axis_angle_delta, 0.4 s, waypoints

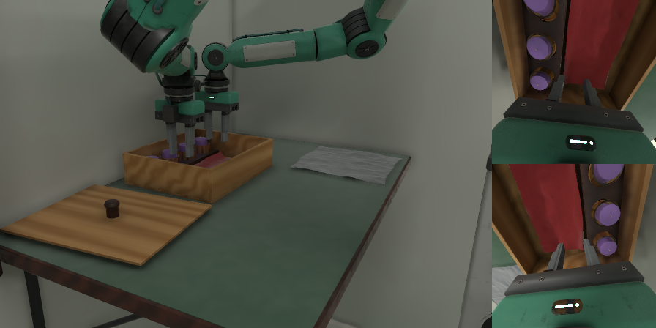R 601 -225 85, 1 0 -100, 99 10 1, 38. L 584 -65 84, 0 0 -100, -100 -9 0, 38. Base. Camera -95 666 371, 53 -79 -31, -83 -56 1

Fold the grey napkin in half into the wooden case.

right position: -2.1 -0.2 3.3; rotation: -0.06 0.99 0.10 0.5; gripper: 3.8
left position: -2.2 -0.1 3.4; rotation: -0.17 0.25 0.95 0.5; gripper: 3.8
base: 0.0 0.0 0.0
